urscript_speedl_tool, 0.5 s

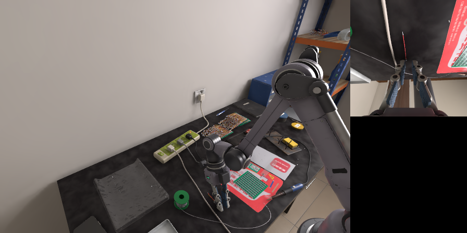R 172 632 401, 20 90 -38, 89 0 46, 16. Camera 658, 0 54 84, 100 0 0

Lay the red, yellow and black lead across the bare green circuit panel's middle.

speedl(in_tool([-0.003, 0.008, -0.004, 0.00, 0.00, 0.00]), a=5)
rq_move(217)
